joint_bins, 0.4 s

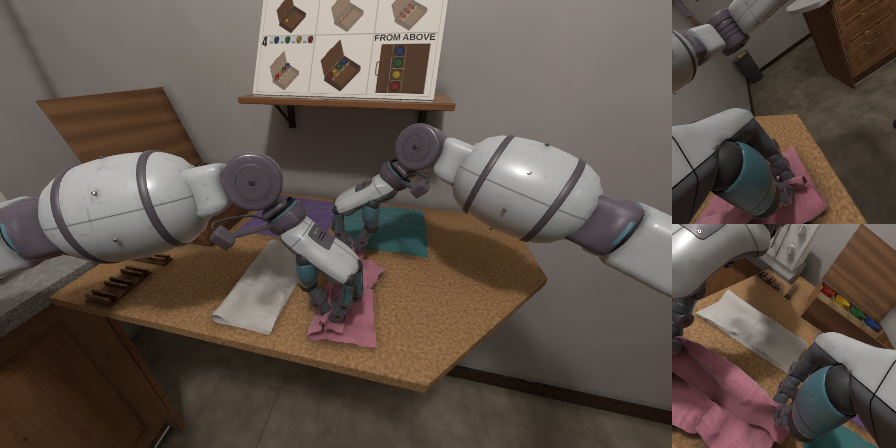R joints 114 30 -74 92 99 -68 -28, 747 58 966, 1 0 -100, 6 100 0, 0, tips 22 52 151, 30 69 154, 6 66 153. L joints 112 55 -75 122 106 -65 -30, 565 80 954, 0 0 -100, 7 100 0, 0, tips 21 -50 152, 30 -68 155, 6 -65 154. Torso joints 355. Base. Head 10 32. Camera 248 15 1327, 84 14 -52, 17 -99 0

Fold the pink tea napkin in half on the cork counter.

124 134 128 132 126 130 126 0 128 128 128 128 128 128 128 128 128 126 124 127 127 124 130 129 0 128 128 128 128 128 128 128 128 128 128 128 128 128 128 128
